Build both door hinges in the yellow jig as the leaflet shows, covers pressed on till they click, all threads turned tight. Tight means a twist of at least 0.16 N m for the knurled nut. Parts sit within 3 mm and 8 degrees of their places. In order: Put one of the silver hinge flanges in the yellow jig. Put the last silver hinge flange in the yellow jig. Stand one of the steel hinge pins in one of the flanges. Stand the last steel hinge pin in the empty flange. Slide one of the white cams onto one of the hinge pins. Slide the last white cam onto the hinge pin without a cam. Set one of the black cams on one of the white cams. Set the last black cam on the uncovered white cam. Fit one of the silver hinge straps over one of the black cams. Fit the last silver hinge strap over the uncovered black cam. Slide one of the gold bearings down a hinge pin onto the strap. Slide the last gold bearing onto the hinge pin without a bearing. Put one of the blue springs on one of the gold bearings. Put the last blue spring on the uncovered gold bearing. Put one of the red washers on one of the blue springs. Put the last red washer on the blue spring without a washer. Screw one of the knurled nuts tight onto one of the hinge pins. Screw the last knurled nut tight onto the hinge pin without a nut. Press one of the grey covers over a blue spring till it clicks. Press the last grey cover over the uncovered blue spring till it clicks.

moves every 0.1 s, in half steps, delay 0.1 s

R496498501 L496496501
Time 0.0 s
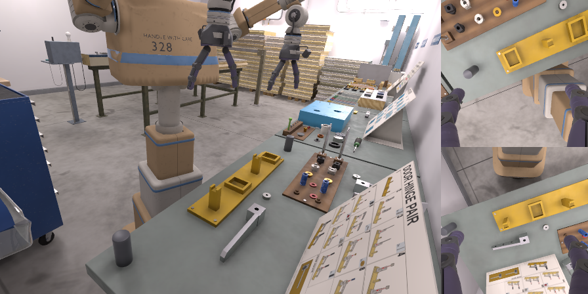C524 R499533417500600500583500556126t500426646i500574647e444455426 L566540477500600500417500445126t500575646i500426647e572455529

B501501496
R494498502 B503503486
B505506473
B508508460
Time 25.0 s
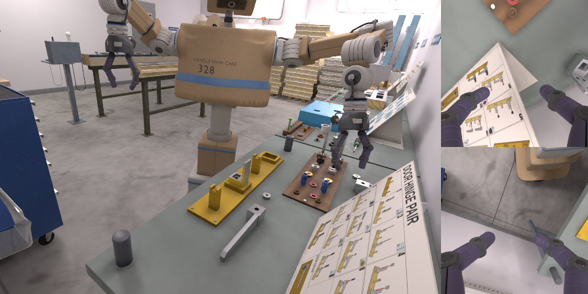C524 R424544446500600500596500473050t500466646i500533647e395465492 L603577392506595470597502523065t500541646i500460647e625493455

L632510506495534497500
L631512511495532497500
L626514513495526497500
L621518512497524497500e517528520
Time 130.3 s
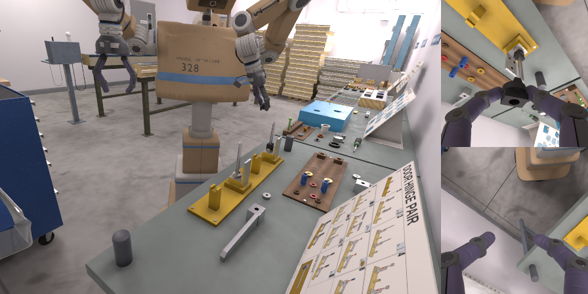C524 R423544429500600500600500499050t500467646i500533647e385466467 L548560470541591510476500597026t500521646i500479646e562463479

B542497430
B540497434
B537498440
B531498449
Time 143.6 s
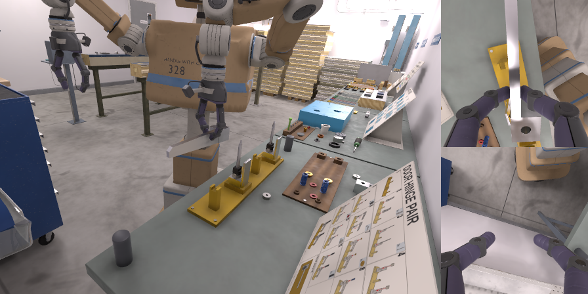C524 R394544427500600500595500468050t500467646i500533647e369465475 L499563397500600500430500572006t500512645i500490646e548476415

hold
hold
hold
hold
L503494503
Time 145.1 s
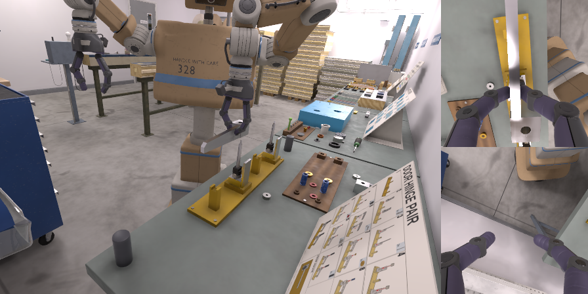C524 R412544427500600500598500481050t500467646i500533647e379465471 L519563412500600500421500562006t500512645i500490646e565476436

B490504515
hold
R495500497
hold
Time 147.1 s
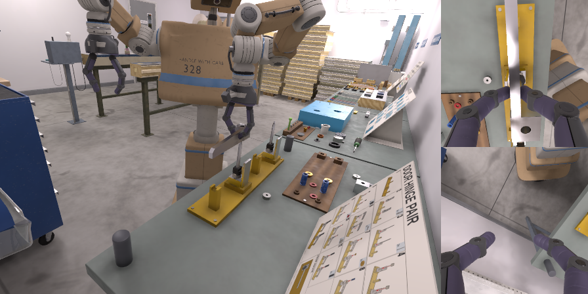C524 R418544427500600500599500487050t500467646i500533647e384465470 L519568412502600501418501557006t500512645i500490646e561480443

L503518503
L503518503
L503518503
L501520502
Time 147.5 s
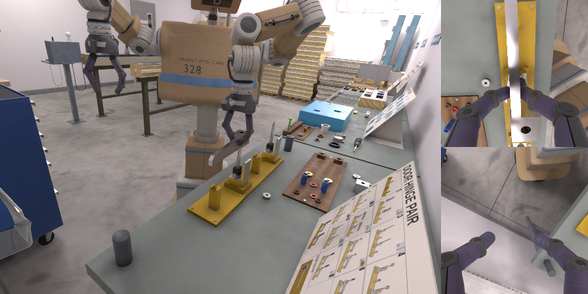C524 R418544427500600500599500487050t500467646i500533647e384465470 L520574413502600501418501557006t500512645i500490646e561483441

L501526502
L501534502
L501544504
L501548504
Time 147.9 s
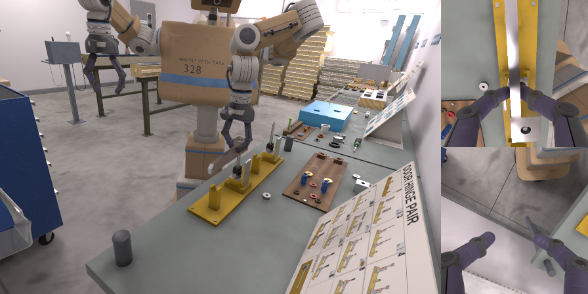C524 R418544427500600500599500487050t500467646i500533647e384465470 L519581412501600501418501557006t500512645i500490646e560488440

L501546504
L501536504
L503526503
L503512501
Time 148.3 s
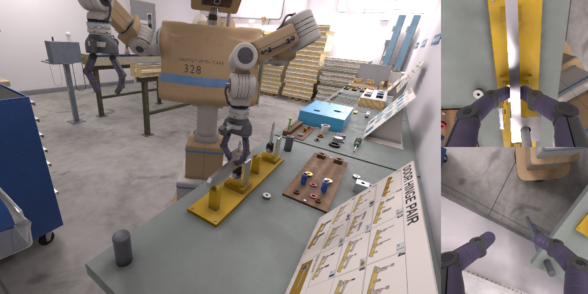C524 R418544427500600500599500487050t500467646i500533647e384465470 L519592412502600501418501557006t500512645i500490646e559495438

hold
hold
hold
hold
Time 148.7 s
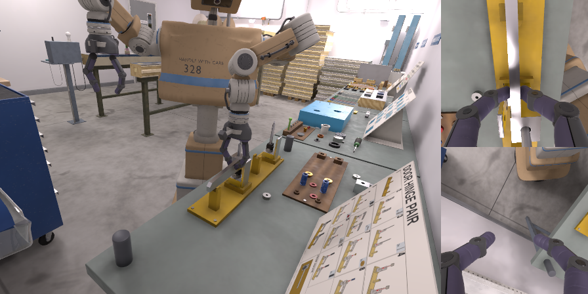C524 R418544427500600500599500487050t500467646i500533647e384465470 L519594412501600501418501557006t500512645i500490646e559497437

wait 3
L503492503
L503494503
L503496503
L503500503
L503502501
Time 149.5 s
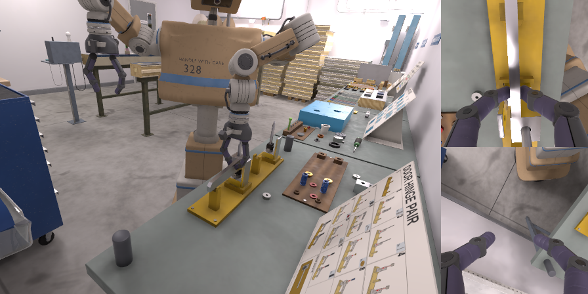C524 R418544427500600500599500487050t500467646i500533647e384465470 L520594412501600501418501557006t500512645i500490646e559497437

L503502501
L503502503
L503502503
L503504503
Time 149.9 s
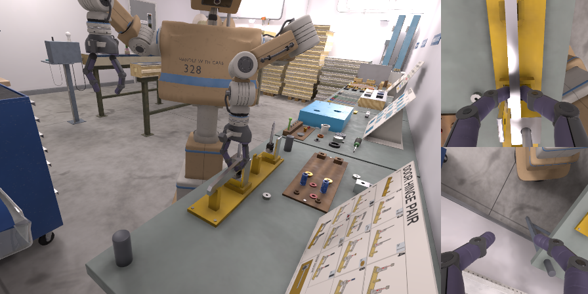C524 R418544427500600500599500487050t500467646i500533647e384465470 L520596412501600501418501557006t500512645i500490646e559498437

hold
hold
hold
hold
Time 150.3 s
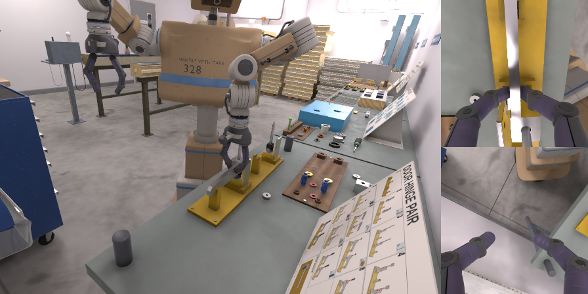C524 R418544427500600500599500487050t500467646i500533647e384465470 L520598412501600501418501557006t500512645i500490646e559499437

L501496502t500485493i500522489
Lt500496499i500506498
Lt500502500i500499500
Lt500504500i500497500
Lt500507499i500493499
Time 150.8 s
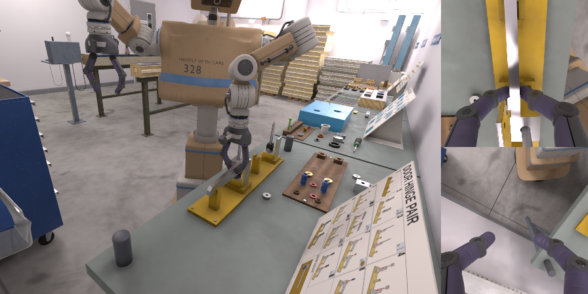C524 R419544427500600500599500487050t500467646i500533647e384465470 L520598412501600501418501557008t500513646i500488647e559499437

Lt500511500i500488499
L503498503499500498500t500507500
Li500494500
L503498503500500500500
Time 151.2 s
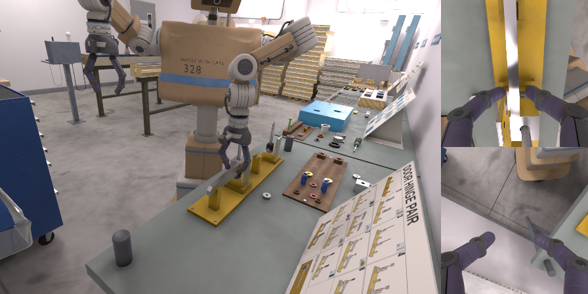C524 R418544427500600500599500487050t500467646i500533647e384465470 L520597412502600501418501557028t500523646i500479646e558499437

hold
L503494503
L501478504
L501462502
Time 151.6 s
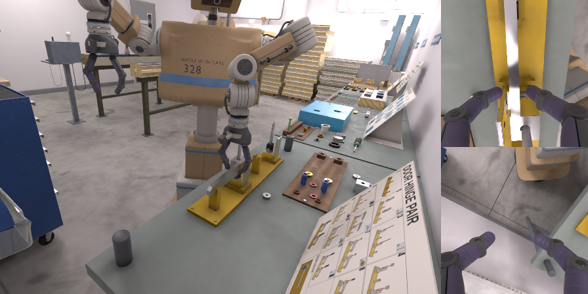C524 R418544427500600500599500487050t500467646i500533647e384465470 L520597412502600501418501557030t500523646i500477646e559499437

L503450501
L507446502
L521458500500496500500
L537474497500492500500
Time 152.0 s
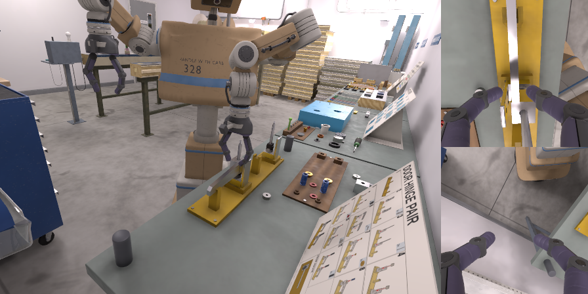C524 R418544427500600500599500487050t500467646i500533647e384465470 L520588412502600500418501557030t500523646i500477646e560493438

L559486494500488500500
L580494489500482500500
L603500486500474500500
L617502484500468500500
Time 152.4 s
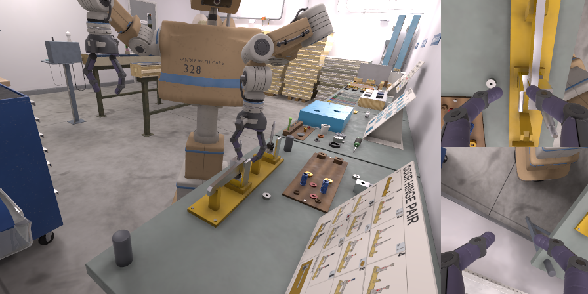C524 R418544427500600500599500487050t500467646i500533647e384465470 L534585410501600500412501547030t500523646i500477646e574490440

L625506485500462500500
L632508485499456498500
L633508489499452498500
L632508494498450501500e579526530
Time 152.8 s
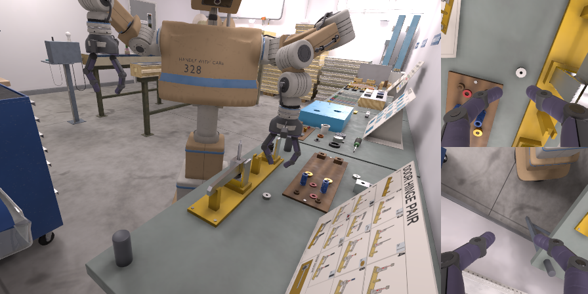C524 R419544427500600500599500487050t500467646i500533647e384465470 L557586406501600501403501524030t500523646i500477646e588492443

L637508501498448501500
L635510508499448498500
L630508513499450498500
L629508518499448498500
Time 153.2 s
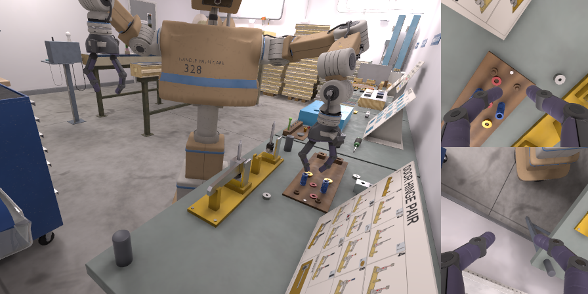C524 R419544427500600500599500487050t500467646i500533647e384465470 L585589406500600501401500487030t500523646i500477646e605496451

L630506526497448499500
L630508534497448499500
L624508540499452498500
L622508547499454498500
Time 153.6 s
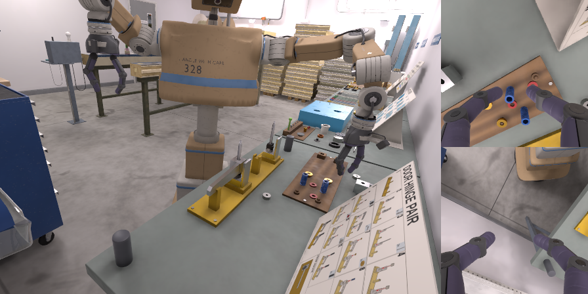C524 R419544427500600500599500487050t500467646i500533647e384465470 L616591411500600500415500448030t500523646i500477646e619501462

L623508551499456498500
L617510551499462498500
L613516550499466498500
L598522544499474498500e506538500
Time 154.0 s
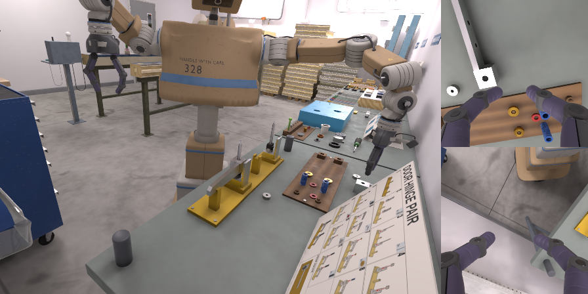C524 R419544427500600500599500487050t500467646i500533647e384465470 L639594420500600500432500427030t500523646i500477646e623504468

L578530534499484498500
L555538527499492498500
L528536514
L509530508e489534485
